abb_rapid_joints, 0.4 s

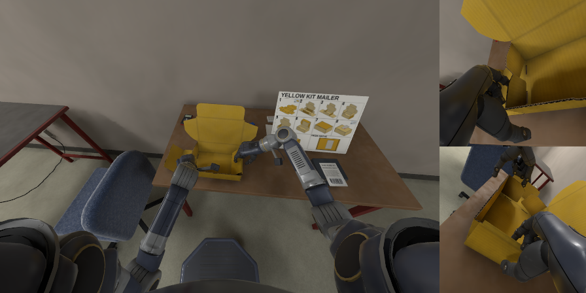R joints 40 38 -55 74 76 -82 -71, 490 -108 60, 1 19 -98, 10 98 19, 21, tips 15 23 124, 15 75 125, 6 43 74, -10 40 66, -21 39 59. L joints 16 0 -41 111 -26 -77 37, 446 124 65, 10 3 -99, -96 -24 -11, 56, tips 15 1 124, 15 -96 126, 6 -44 74, -10 -40 66, -21 -39 60. Torso joints 610. Base. Head 0 52. Camera 107 0 665, 62 0 -78, 0 -100 0
T_ROB_R: MoveAbsJ [39.8,38.4,-55.3,74.1,76.2,-81.7,-71.4], vmax, fine, tool0;
T_ROB_R: g_MoveTo 21.0;
T_ROB_R: Set_thumb [14.6,23.0,124.0];
T_ROB_R: Set_index [14.8,74.9,125.2];
T_ROB_R: Set_middle [5.6,43.1,74.3];
T_ROB_R: Set_ring [-9.9,40.4,66.1];
T_ROB_R: Set_little [-21.5,39.2,59.4];
T_ROB_L: MoveAbsJ [16.4,0.4,-41.0,111.2,-26.0,-76.9,36.6], vmax, fine, tool0;
T_ROB_L: g_MoveTo 56.2;
T_ROB_L: Set_thumb [15.2,1.1,124.1];
T_ROB_L: Set_index [14.7,-96.5,125.7];
T_ROB_L: Set_middle [6.1,-43.7,74.4];
T_ROB_L: Set_ring [-10.1,-40.2,65.7];
T_ROB_L: Set_little [-21.2,-39.0,59.5];
Set_torso [610.1];
Set_base [0.0,0.0,0.0];
Set_head [-0.1,51.5];

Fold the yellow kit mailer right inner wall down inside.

T_ROB_R: MoveAbsJ [39.4,38.4,-55.7,73.2,75.7,-81.7,-71.7], vmax, fine, tool0;
T_ROB_R: g_MoveTo 5.5;
T_ROB_R: Set_thumb [14.6,23.1,124.0];
T_ROB_R: Set_index [15.8,64.2,124.2];
T_ROB_R: Set_middle [5.2,44.7,80.1];
T_ROB_R: Set_ring [-10.0,40.0,65.7];
T_ROB_R: Set_little [-21.3,39.3,59.3];
T_ROB_L: MoveAbsJ [16.5,1.3,-40.9,112.3,-24.5,-78.1,35.3], vmax, fine, tool0;
T_ROB_L: g_MoveTo 51.7;
T_ROB_L: Set_thumb [15.2,-2.7,125.0];
T_ROB_L: Set_index [14.7,-93.0,125.6];
T_ROB_L: Set_middle [6.1,-43.8,74.6];
T_ROB_L: Set_ring [-10.3,-40.1,65.1];
T_ROB_L: Set_little [-20.7,-39.2,59.8];
Set_base [0.0,-0.2,0.0];
